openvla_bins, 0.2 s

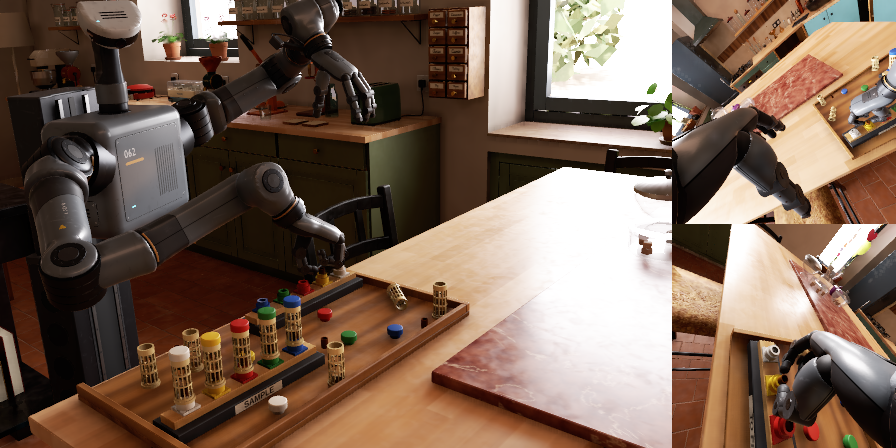R -24 96 1326, 5 95 30, 97 -11 21, 7, tips 17 29 108, 25 61 109, 6 44 71, -13 41 63. L 6 -234 1459, 5 95 30, -80 -14 58, 96, tips 17 13 122, 29 -106 123, 6 -107 125, -18 -107 121. Camera 549, -4 -95 -30

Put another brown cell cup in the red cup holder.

127 125 111 129 151 135 27 128 129 128 128 128 128 128 128 130 128 128 130 128 128 128 128 128 128 255 128 128 128 128 128 128 128 128 128 128 128 128
